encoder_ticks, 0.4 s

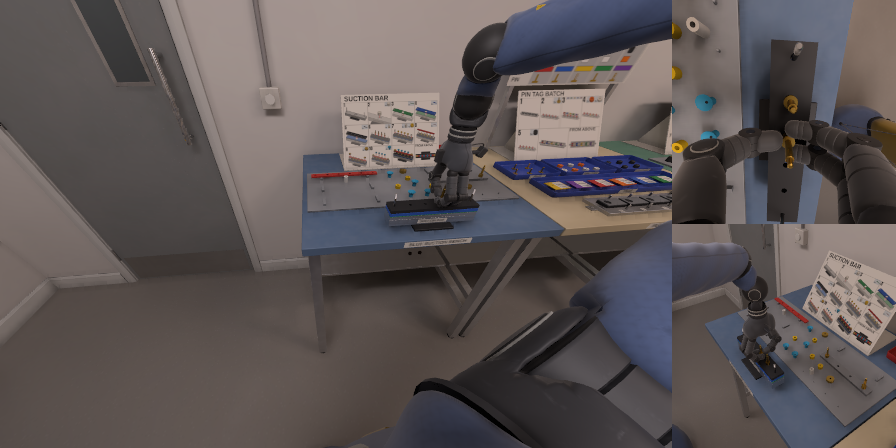R joints 5 128 -7 125 -66 29 -30, 485 -582 61, 0 0 -100, -93 37 0, 2, tips 0 -13 158, 15 10 159, -15 12 159. Torso joints 458. Base. Camera 128 -47 427, 69 -36 -63, -47 -88 0
2104,3501,1967,3475,1298,2378,1703,2,0,-13,158,15,10,159,-15,12,159,458,0,0,2048

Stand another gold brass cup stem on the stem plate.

2101,3498,1966,3476,1300,2373,1703,0,0,-11,157,15,9,159,-15,9,158,458,0,0,2048
